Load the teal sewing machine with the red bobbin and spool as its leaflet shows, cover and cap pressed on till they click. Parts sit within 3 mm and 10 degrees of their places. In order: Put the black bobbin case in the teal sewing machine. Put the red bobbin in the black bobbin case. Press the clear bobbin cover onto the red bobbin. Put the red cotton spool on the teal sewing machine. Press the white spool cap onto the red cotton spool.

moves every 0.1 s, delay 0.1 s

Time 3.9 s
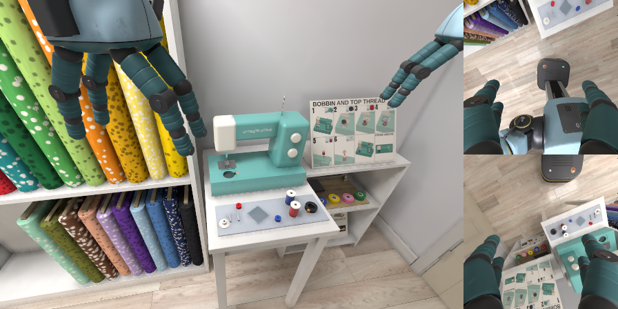C535 R584528329500600500403500525112t519434631i519566631m481566631r481434631e584509262 L474526301500600500597500476112t519566631i519434631m481434631r481566631e412499265 E514535

R500500498 L500500499
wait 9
B503499505
B510497517
R500500500 B519495533
B528493548
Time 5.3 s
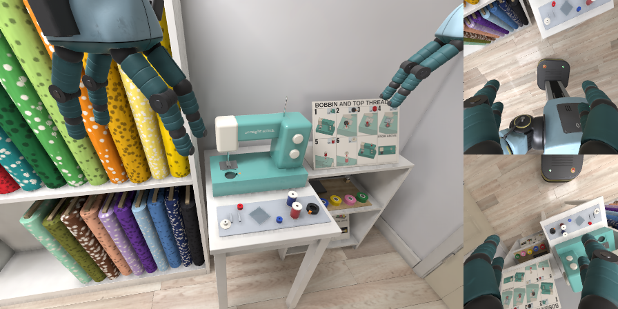C534 R585528330500600500403500525112t519434631i519566631m481566631r481434631e584510266 L474526301500600500597500476112t519566631i519434631m481434631r481566631e413499267 E514535

B535491560
L500500501 B540490567
B541490569
B539491567
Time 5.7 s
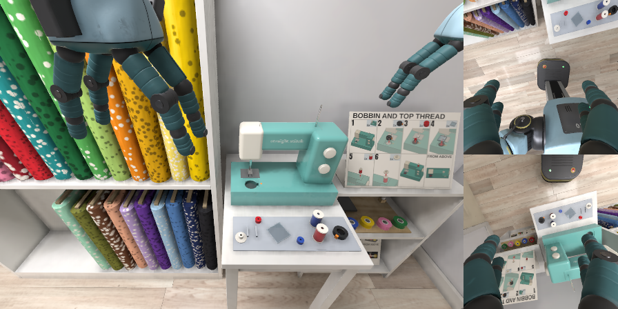C535 R585528330500600500403500525112t519434631i519566631m481566631r481434631e583510267 L474526301500600500597500476112t519566631i519434631m481434631r481566631e412499265 E514535

B535491560
B529492549
B521495535
B511497519
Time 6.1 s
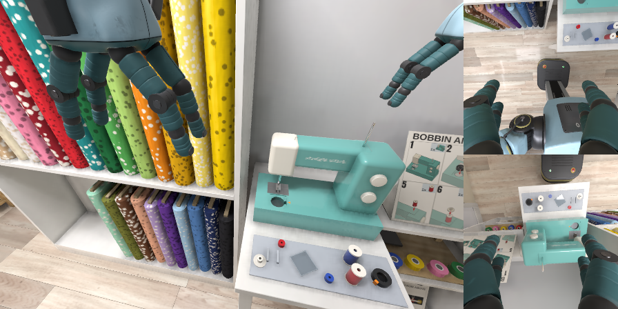C535 R584528329500600500403500525112t519434631i519566631m481566631r481434631e583509263 L474526301500600500597500476112t519566631i519434631m481434631r481566631e412499264 E514535

hold
hold
hold
hold
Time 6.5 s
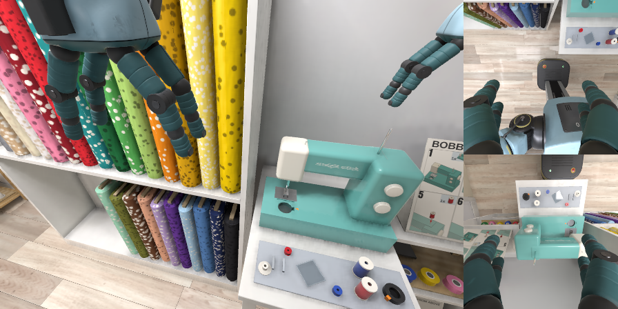C535 R584528329500600500403500525112t519434631i519566631m481566631r481434631e584509261 L474526300500600500597500476112t519566631i519434631m481434631r481566631e412499265 E514535

hold
hold
hold
hold
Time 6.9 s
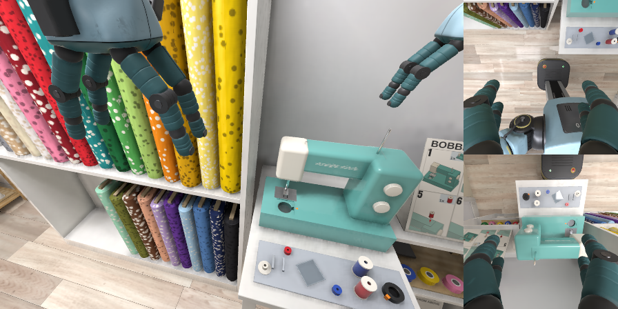C535 R584528330500600500403500525112t519434631i519566631m481566631r481434631e583509262 L474526301500600500597500476112t519566631i519434631m481434631r481566631e412499265 E514535

hold
hold
hold
E490502
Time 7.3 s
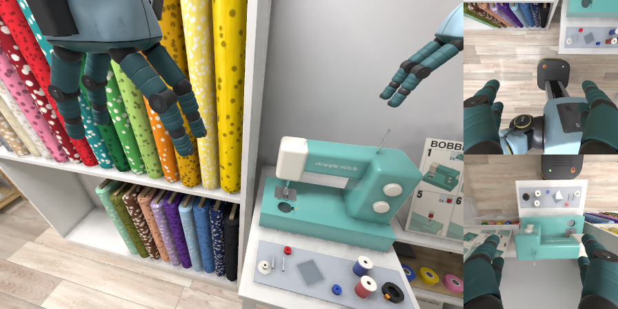C535 R584528330500600500403500525112t519434631i519566631m481566631r481434631e584510262 L474526301500600500597500476112t519566631i519434631m481434631r481566631e412499265 E514535

E465507
E433514
E406519
E396521
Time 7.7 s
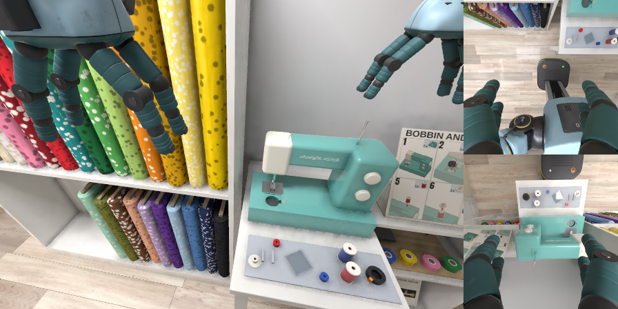C537 R567527342500600500400500508112t519434631i519566631m481566631r481434631e577509276 L463525296500600500600500492112t519566631i519434631m481434631r481566631e408498250 E505537

E407519
E436513
hold
hold
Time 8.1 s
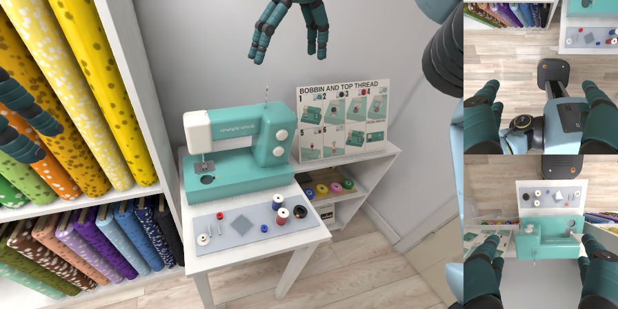C541 R522526359500600500404500472112t519434631i519566631m481566631r481434631e556507301 L441524278500600500596500529112t519566631i519434631m481434631r481566631e407497216 E484542

hold
hold
hold
hold
R504496491t500503500i500497500m500497500r500503500
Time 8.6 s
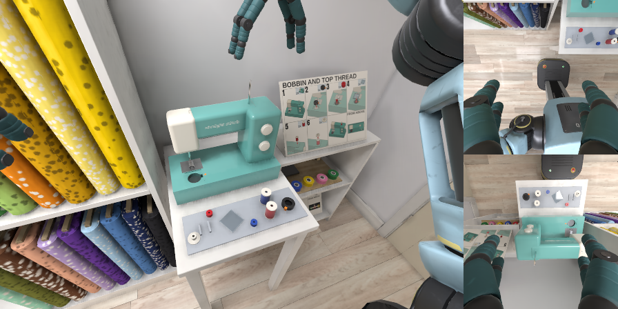C541 R518526360500600500405500469112t519434631i519566631m481566631r481434631e554507302 L440524277500600500595500531112t519566631i519434631m481434631r481566631e407497214 E482542

R507495484t500512500i500488500m500488500r500512500
R512500478500499500500t500512500
R515509476500495500500t500511500i500489500m500489500r500511500
R517522477500483500500t500511499i500490499m500490499r500510499
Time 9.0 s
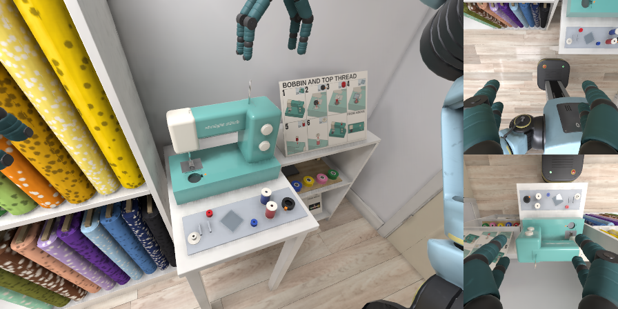C541 R521526355500600500405500468091t519447631i519554632m481554632r481446632e563505299 L440524277500600500595500531112t519566631i519434631m481434631r481566631e407497214 E482542

R517533480499470500500t500511496i500489498m500489498r500511498
R516539484499459500500t500511489i500489493m500489493r500511493
R514540487499452500500t500517483i500486486m500486486r500514486
R512538489499449500500t500514485i500484483m500484483r500516483
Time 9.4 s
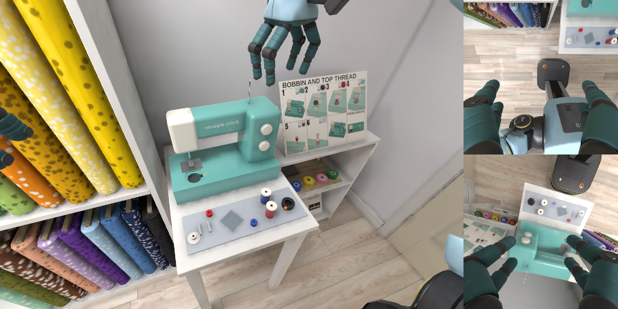C541 R526536350500600500421501439065t519461624i519542628m481542628r481458628e574507298 L440524277500600500595500531112t519566631i519434631m481434631r481566631e407497214 E482542

R511536491499448500500t500509490i500487486m500487486r500513486e526518503
R510534493499449500500i500495494m500495494r500505494
R509533494500449500500i500497496m500497496r500503496
R508532495500449499500t500502500i500497499m500497499r500503499
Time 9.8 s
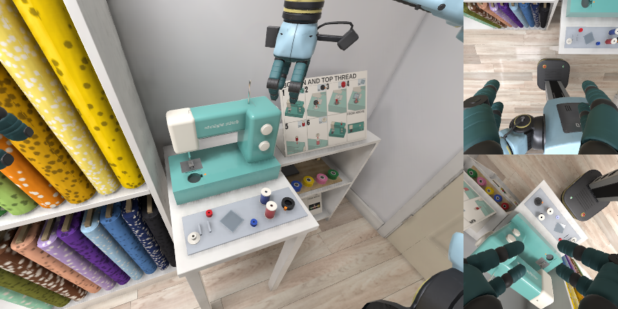C541 R530550347501600500475500403038t519473611i519528613m481528613r481472613e586515300 L440524277500600500595500531112t519566631i519434631m481434631r481566631e407497214 E482542

R508531495500448499500t500506498i500490496m500490496r500510496
R507530496500448499500t500502499i500497499m500497499r500503499
R507529496500448500500t500504497i500493496m500493496r500507496e514517502
R506529496500448500500t500496501i500504500m500504500r500496500
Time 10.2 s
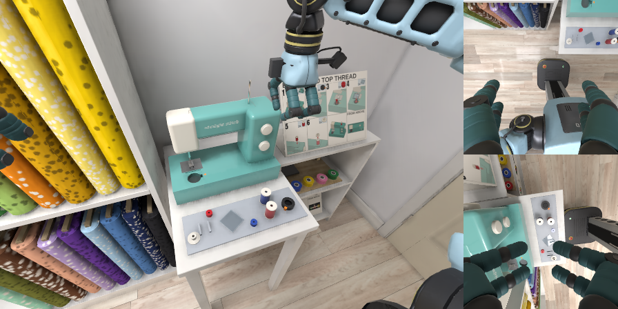C541 R532560346501600501533500406028t519477609i519522610m481522610r481478610e591521301 L440524277500600500595500531112t519566631i519434631m481434631r481566631e407497214 E482542

R507529496500448500500
R506529496500449500500
R506528497501449500500i500503501m500503501r500497501
R506528497501449500500e511515500
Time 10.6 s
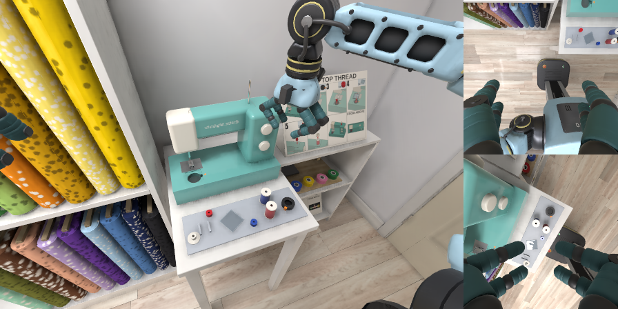C541 R534570345501600501580500440036t519474611i519525610m481525610r481475610e596527301 L440524277500600500595500531112t519566631i519434631m481434631r481566631e407497214 E482542

R506528497501448500500
R506529497501448500500
R506530497501448500500
R506530498501448500500
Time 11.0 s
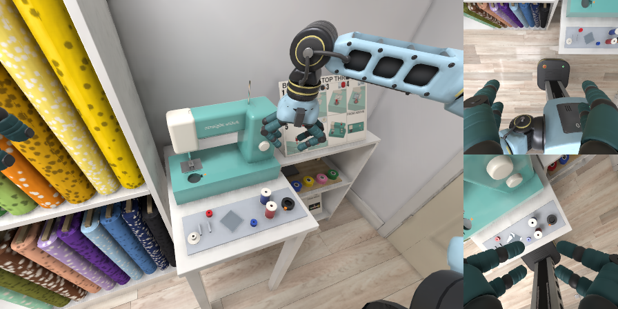C541 R536580345500600503600500494036t519474611i519526611m481526611r481474611e599533301 L440524277500600500595500531112t519566631i519434631m481434631r481566631e407497214 E482542

R506531498500448500500
R506531498500448500500e508512497
R506533498501448500500
R506534498501449500500
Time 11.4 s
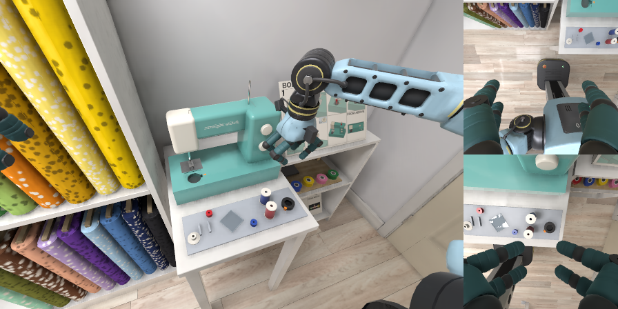C541 R538589344499600502590500545036t519474611i519526611m481526611r481474611e601537301 L440524277500600500595500531112t519566631i519434631m481434631r481566631e407497214 E482542

R506536498501449500500
R506539498500449500500
R506542498500449501500
R506548498500453501500
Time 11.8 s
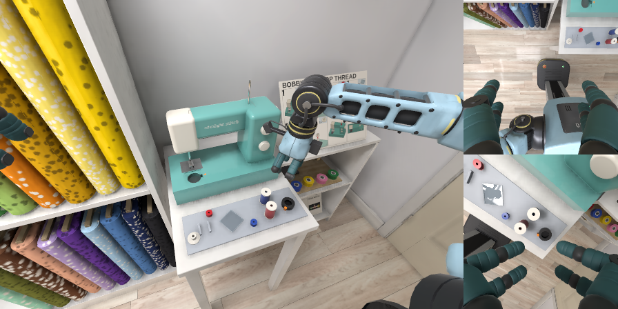C541 R540603344497600501544500590036t519474611i519526611m481526611r481474611e604543300 L440524277500600500595500531112t519566631i519434631m481434631r481566631e407497214 E482542

R507554498501460501500e502514501
R506558498501473500500
R505558498
R504549498
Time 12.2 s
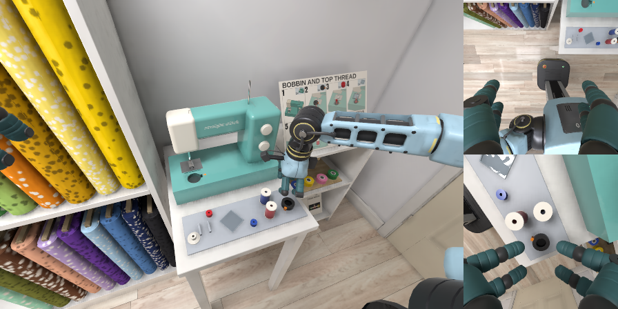C541 R542621344497600500509500600036t519474611i519526611m481526611r481474611e604547301 L440524277500600500595500531112t519566631i519434631m481434631r481566631e407497214 E482542

R502537499
R502522499
hold
R500503499
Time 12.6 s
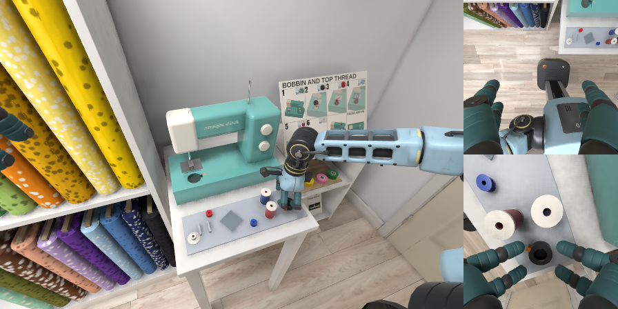C541 R542631344497600500508500600036t519474611i519526611m481526611r481474611e603550302 L440524277500600500595500531112t519566631i519434631m481434631r481566631e407497214 E482542

hold
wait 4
R500499498
hold
hold
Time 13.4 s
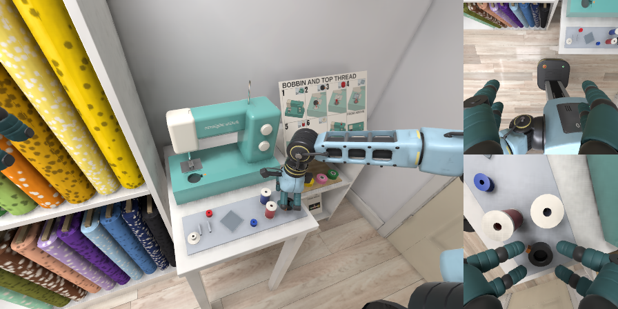C541 R542631344497600501508500600036t519474611i519526611m481526611r481474611e603550302 L440524277500600500595500531112t519566631i519434631m481434631r481566631e407497214 E482542

hold
R499498498500492500500
R499497497499485500500
R498499496499481500500
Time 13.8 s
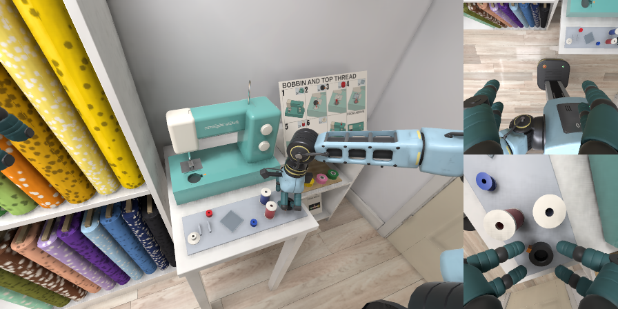C541 R542631343497600500501500600036t519474611i519526611m481526611r481474611e603550302 L440524277500600500595500531112t519566631i519434631m481434631r481566631e407497214 E482542

R498501496499482500500
R499502497500487500500
hold
hold
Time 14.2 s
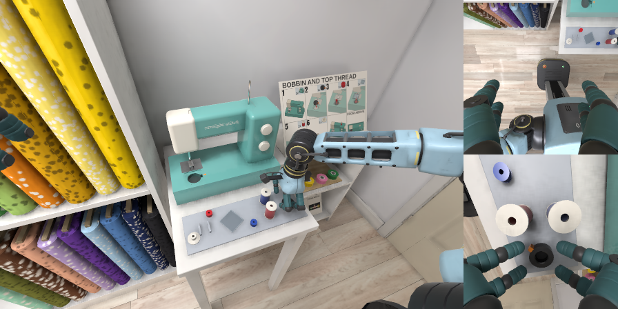C541 R542632342497600499486501599036t519474611i519526611m481526611r481474611e603550302 L440524277500600500595500531112t519566631i519434631m481434631r481566631e407497214 E482542

R500499499
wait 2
R499504499
R499509499
R500514499
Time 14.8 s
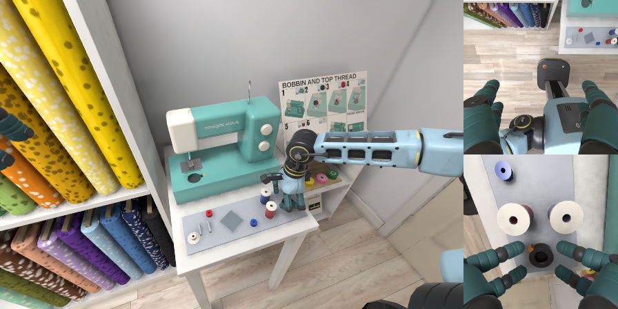C541 R542632342497600499484500599036t519474611i519526611m481526611r481474611e603551303 L440524277500600500595500531112t519566631i519434631m481434631r481566631e407497214 E482542

R500516499
R500514499
R500510500
hold
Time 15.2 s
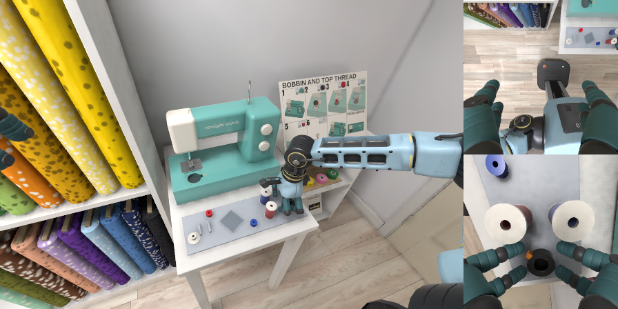C541 R542637342497600499484501599036t519474611i519526611m481526611r481474611e602552304 L440524277500600500595500531112t519566631i519434631m481434631r481566631e407497214 E482542

R500502499
hold
Rt500503498i500497498m500497498r500503498
hold
Rt500504499
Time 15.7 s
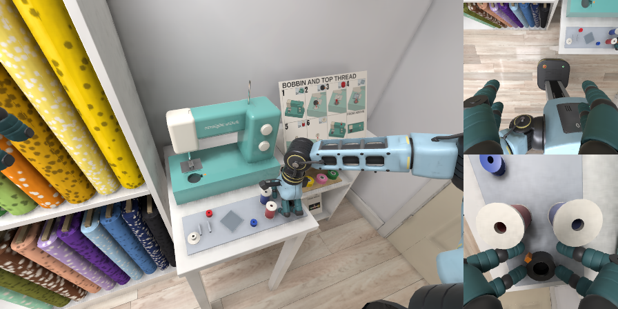C541 R542638342497600499484500599034t519475610i519525610m481525610r481475610e602552304 L440524277500600500595500531112t519566631i519434631m481434631r481566631e407497214 E482542

Rt500505500i500496500m500501501r500504500
Rt500505500i500495500m500501501r500505500
Rt500500499i500499500m500499500r500501500
Rt500500499i500498498m500496498r500502498
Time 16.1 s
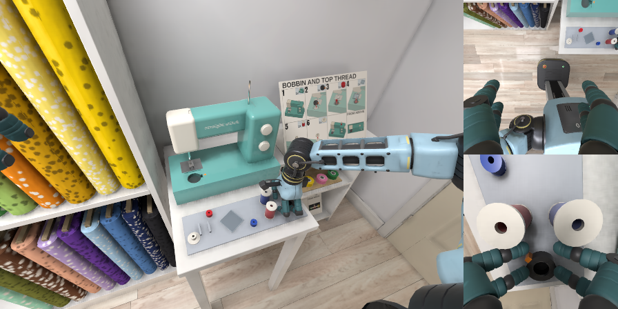C541 R542638342497600499484500599024t519480609i519521609m481525610r481478609e602552304 L440524277500600500595500531112t519566631i519434631m481434631r481566631e407497214 E482542

Rt500502499i500496498m500493497r500505498
Rt500504499i500495498m500493497r500505498
Ri500496498m500494497r500506497
Rt500502499i500497498m500493497r500507497
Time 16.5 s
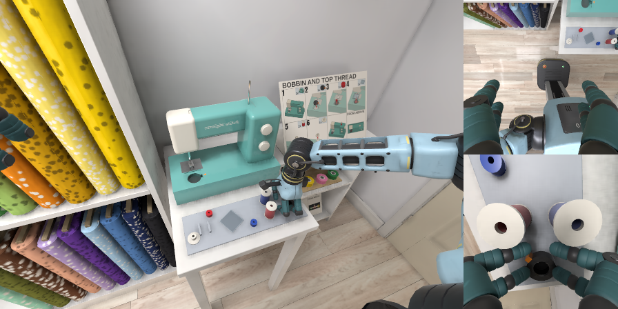C541 R542638342497600499484500599017t519483608i519516607m481523609r481478609e602552304 L440524277500600500595500531112t519566631i519434631m481434631r481566631e407497214 E482542

Rr500508496
Rt500502499i500498499m500492496
Rt500501499
hold
Rt500497502i500504503m500495500r500504500
Rm500494500
Ri500504503r500505500
Rt500499501m500493499r500506499
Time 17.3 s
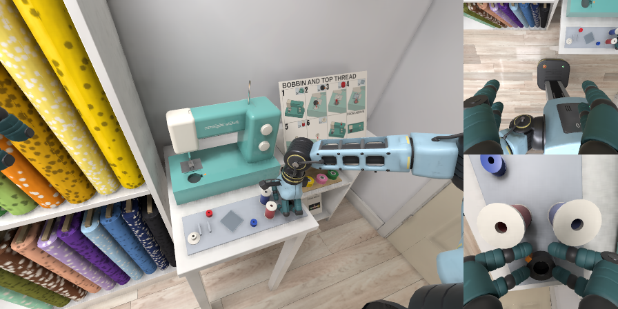C541 R542638343497600499484500599020t519482608i519518608m481522610r481478610e602552304 L440524277500600500595500531112t519566631i519434631m481434631r481566631e407497214 E482542

R500498499500502501500m500493499
R500491499500506501500m500492498r500507498
R500483499500513501500m500491497r500508497
R499477500500523500500
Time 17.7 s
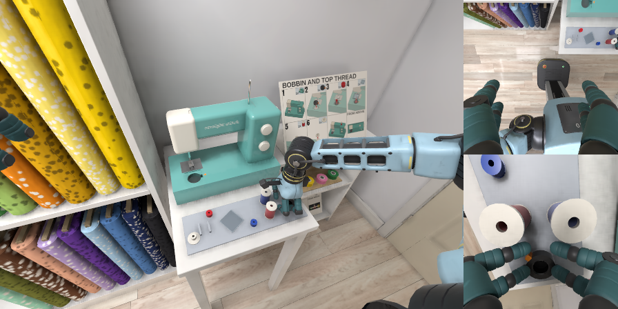C541 R542636342496600499488500599021t519481609i519519609m481522612r481478611e602552303 L440524277500600500595500531112t519566631i519434631m481434631r481566631e407497214 E482542

R497474500500533500500m500491495r500509495
R496474500500541500500m500490495r500510495
R495474501499546500500m500490494r500510494
R494476501499548500500r500511494
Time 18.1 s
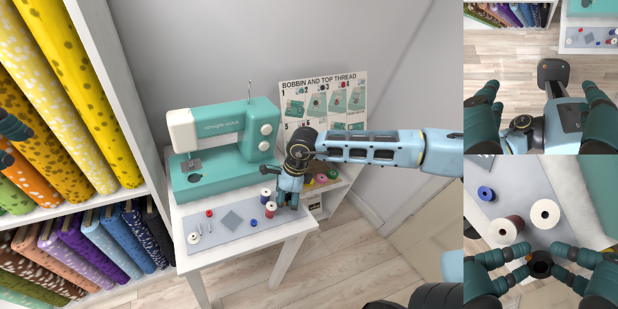C541 R541627343496600501531500595021t519481609i519519609m481521612r481478612e604550301 L440524277500600500595500531112t519566631i519434631m481434631r481566631e407497214 E482542

R493477501499549500500m500489493r500512493
R492479501500549499500
R491480502500550499500m500488492r500513492
R490481502500550499500m500488491r500513491
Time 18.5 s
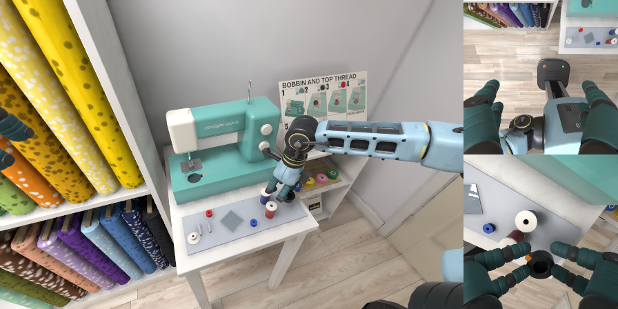C541 R538620344497600502577501564021t519481609i519519609m481521611r481478611e603549302 L440524277500600500595500531112t519566631i519434631m481434631r481566631e407497214 E482542

R489482503500550500500r500514491e491491507
R488483503500549500500m500487490r500514490e489489508
R487485503500549500500m500486490r500514490e487488509
R486486503500549500500r500515490
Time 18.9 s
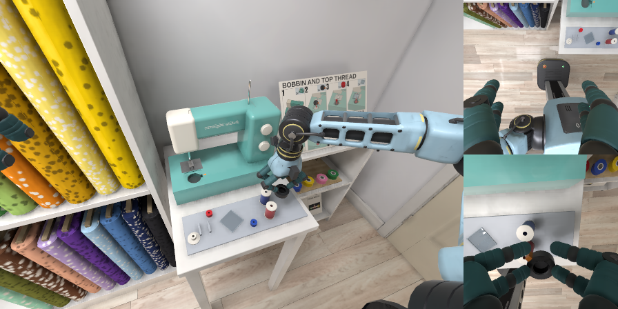C541 R535615345499600503599500513021t519481609i519519609m481522611r481478611e600546305 L440524277500600500595500531112t519566631i519434631m481434631r481566631e407497214 E482542

R484487504500550500500m500485489r500515489
R483488504500550500500r500516489
R482490505500549500500m500484489r500516488
R481491505500549500500m500484488
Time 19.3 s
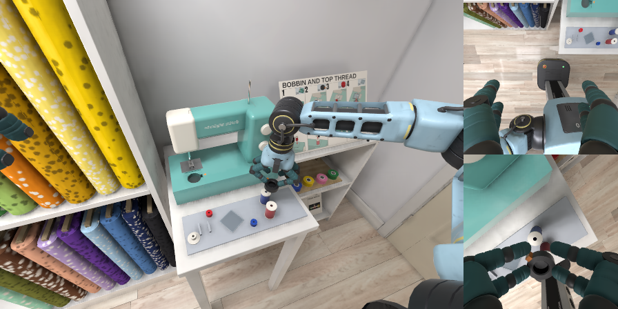C541 R530611347501600503591500458021t519481609i519519609m481522610r481478611e595543308 L440524277500600500595500531112t519566631i519434631m481434631r481566631e407497214 E482542

R480492506500549500500m500483488r500517487
R478493506500550500500e477491512
R477495507500548500500m500482487e475491512
R476497507500545500500r500518486e474493512
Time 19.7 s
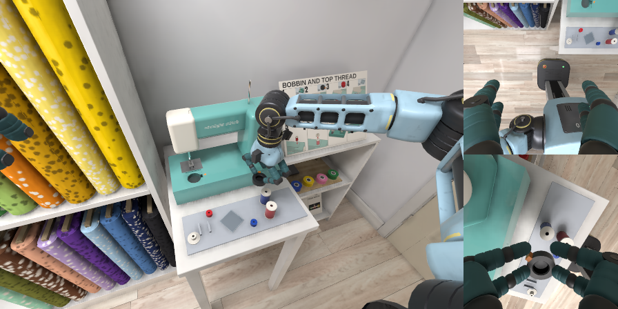C541 R524609349502600502560500420021t519481609i519519609m481522610r481478611e590542311 L440524277500600500595500531112t519566631i519434631m481434631r481566631e407497214 E482542

R476498507500538500500m500481486e475495511
R477499506500531500500r500519485
R474502508500521500500m500480485
R467505511500512501500r500520484
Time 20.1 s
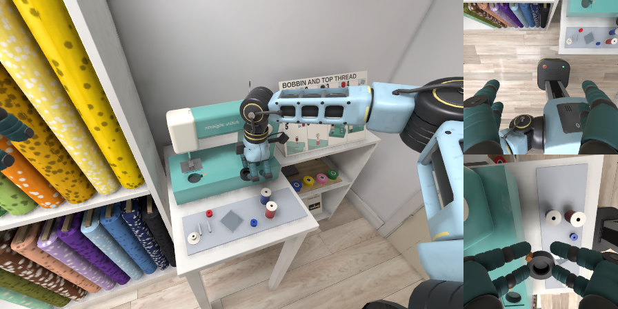C541 R515609352503600500519499402021t519481609i519519609m481522610r481478611e579539316 L440524277500600500595500531112t519566631i519434631m481434631r481566631e407497214 E482542

R459510514
R454515517m500479484r500520483
R456520516501500500500r500521483
R463522515m500478483r500521482
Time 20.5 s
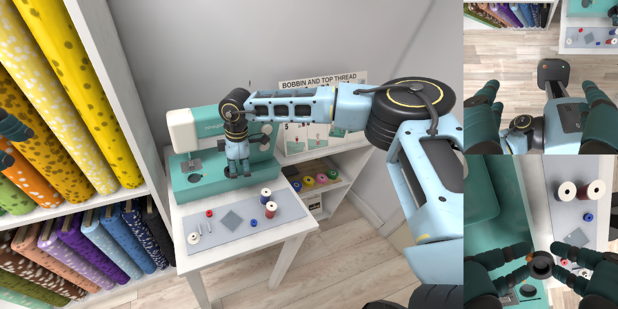C541 R501613357503600499514498401021t519481609i519519609m481522610r481478610e565542320 L440524277500600500595500531112t519566631i519434631m481434631r481566631e407497214 E482542

R474520511
R485517507m500477482r500522481
R494512504
Rm500477481
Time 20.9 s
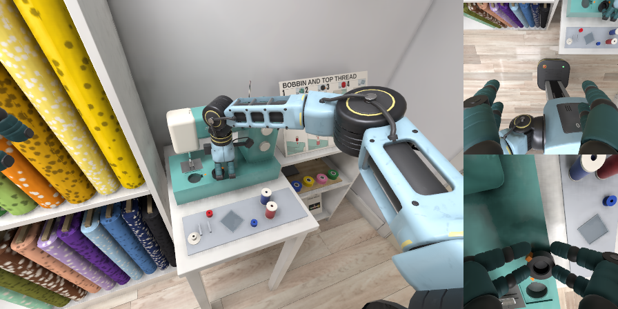C541 R495619360503600499514499401021t519481609i519519609m481522610r481478610e557546321 L440524277500600500595500531112t519566631i519434631m481434631r481566631e407497213 E482542

Rm500476480r500523480
hold
Rm500476479r500523479
Rm500475479r500524479
hold
Rm500475478
Rm500474478
Rr500525478
hold
Rm500474477
Rr500526478
hold
Rr500526477
Rt500494500i500506500m500478480r500522480
Rt500491503i500509503m500479484r500520484
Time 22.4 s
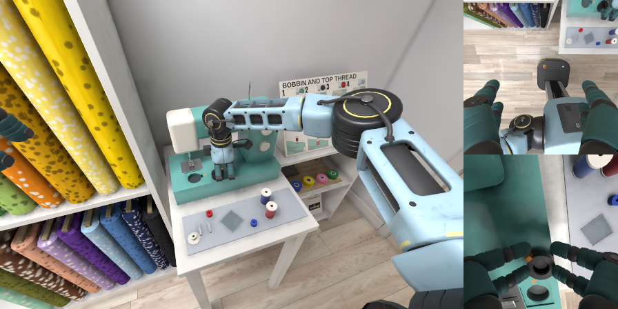C541 R494620360503600500515500401021t519481609i519519609m481522610r481478611e556547321 L440524277500600500595500531112t519566631i519434631m481434631r481566631e407497213 E482542

Rm500480484
Ri500504502m500481485r500519485
Rt500499500r500518485
Rm500482486r500517486
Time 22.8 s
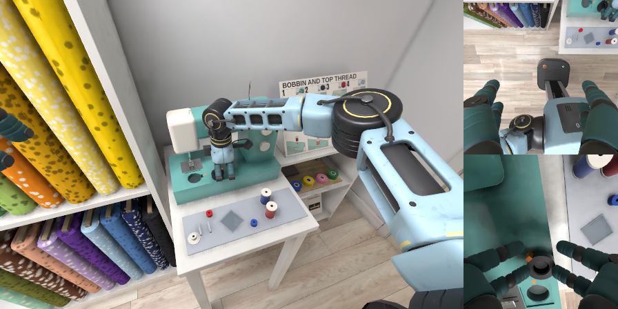C541 R494620360503600500515500401038t519473611i519527612m481522610r481478610e556547321 L440524277500600500595500531112t519566631i519434631m481434631r481566631e407497213 E482542

Rm500483487r500516487
Rm500484488
Rm500485488r500515488
Rm500486489r500514489
Rm500486490r500514490
Rm500487491r500513491
Rm500488491r500512492
Rm500489492r500511493
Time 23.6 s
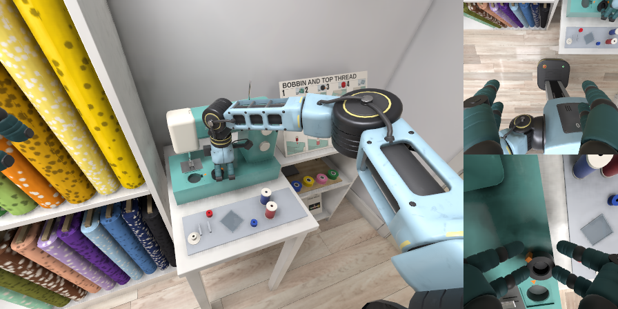C541 R494620360503600500515500401037t519473611i519527612m481522610r481478609e556547321 L440524277500600500595500531112t519566631i519434631m481434631r481566631e407497213 E482542

Rm500490493
Rr500510494
Rm500491495r500509495
Rm500492495r500508495
Rm500493496r500507496
Rm500494497r500506497
Rm500495497r500505497
Rm500496498r500504498
Rr500503499
Rm500497499r500502499
Rm500498500r500501500
Rm500499500
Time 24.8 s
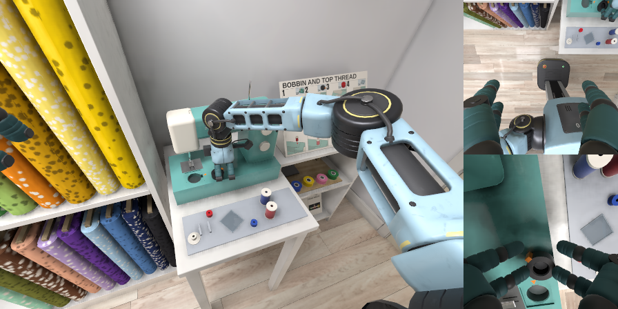C541 R494620360503600500515500401037t519473611i519527612m481522609r481478610e556547321 L440524277500600500595500531112t519566631i519434631m481434631r481566631e407497213 E482542

Rm500501501r500499501
Rm500502501
Rm500503501r500497501
Rm500504501r500496501
Rm500504501r500496501
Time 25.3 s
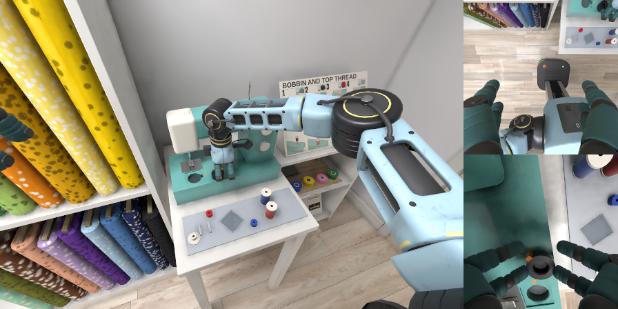C541 R494620360503600500515500401037t519473611i519527612m481524610r481475611e556547321 L440524277500600500595500531112t519566631i519434631m481434631r481566631e407497213 E482542

Rm500503501
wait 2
R499497499500505501500
R497495499500511501500t500503498i500498498m500497498r500503498
R496493499500520502500
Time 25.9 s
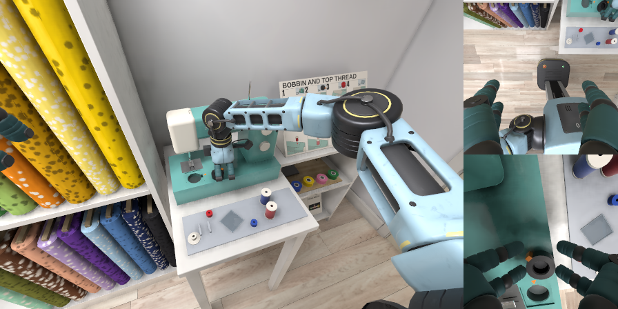C541 R494620360502600500512500401037t519473611i519527612m481527611r481473611e556546321 L440524277500600500595500531112t519566631i519434631m481434631r481566631e407497213 E482542

R495493498500528503500i500498498
R494493498501535504500i500498499m500498499r500502499
R494493498501538504500i500499499m500499499r500500499
R495493498501536504500e500492499
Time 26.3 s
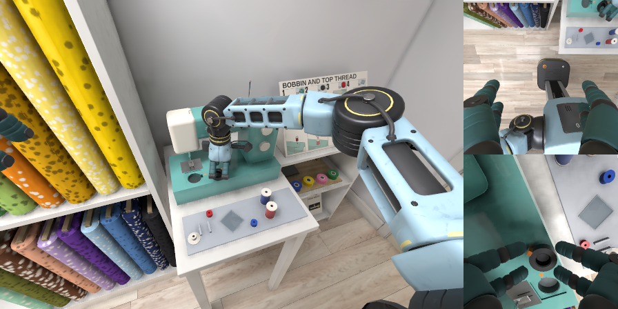C541 R493618360500600500486500401033t519476609i519525610m481524609r481476609e557546321 L440524277500600500595500531112t519566631i519434631m481434631r481566631e407497213 E482542

R495494499501532503500
R495493499501523503500
R494494498501516502500
R496495498
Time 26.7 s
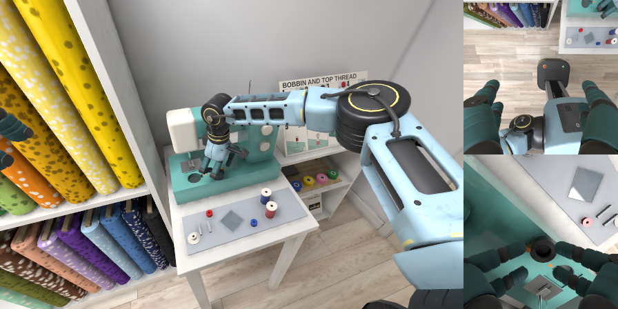C541 R490616360496600502449500414032t519476609i519524609m481524609r481476609e557543321 L440524277500600500595500531112t519566631i519434631m481434631r481566631e407497214 E482542

hold
R500498499500501500500
hold
hold
hold
